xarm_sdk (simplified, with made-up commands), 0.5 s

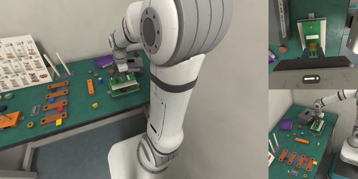R 467 30 100, 0 -1 -100, -100 0 0, 23. Camera -4 124 555, 60 -22 -77, -34 -94 0
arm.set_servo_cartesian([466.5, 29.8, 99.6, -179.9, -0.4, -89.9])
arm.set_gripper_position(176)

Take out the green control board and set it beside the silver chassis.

arm.set_servo_cartesian([465.2, 21.1, 160.5, -179.8, -0.4, -94.2])
arm.set_gripper_position(3)
